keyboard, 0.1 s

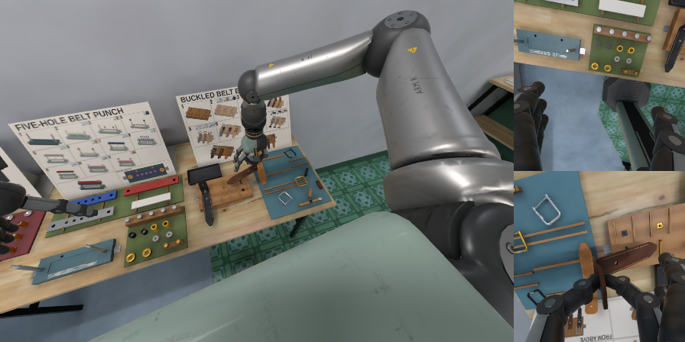R -6 532 430, 1 100 0, -98 1 -17, 0, tips 0 -6 144, 23 78 145, 0 9 146, -23 78 145. L -442 361 120, 0 100 0, 93 0 37, 126, tips 0 76 145, 23 -74 147, 0 -74 147, -23 -74 147. Base. Head -22 54. Camera 708, 0 81 59, 100 0 0

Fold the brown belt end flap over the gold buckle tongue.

R> a11 s4 q8 ring 0 -1 0
